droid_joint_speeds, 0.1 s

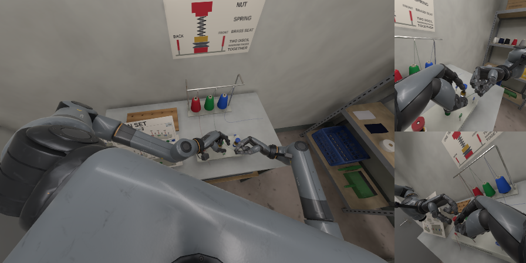R joints -1 29 -16 96 107 -77 -14, 374 -71 155, -63 72 -28, 73 68 8, 0, tips 16 41 123, 24 50 124, 6 44 69, -13 41 61. L joints 26 60 -88 119 -52 -36 153, 370 -11 162, 10 -71 -70, -99 3 -17, 8, tips 17 -29 124, 25 -64 125, 6 -44 75, -13 -40 67. Torso joints 855. Base. Head 22 62. Camera 110 23 741, 44 17 -88, 37 -93 0

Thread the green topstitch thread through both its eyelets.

[0.01, 0.00, 0.00, -0.02, 0.01, -0.01, 0.00, 1.00, 0.000, 0.000, 0.000, 0.000, 0.000, 0.000, 0.000, 0.000, 0.000, 0.000, 0.000, 0.000, 0.04, -0.20, -0.05, 0.00, 0.45, -0.24, -0.18, 0.92, 0.000, 0.000, 0.000, 0.000, 0.000, 0.000, 0.000, 0.000, 0.000, 0.000, 0.000, 0.000, -0.001, 0.000, 0.000, 0.00, 0.00, 0.00]
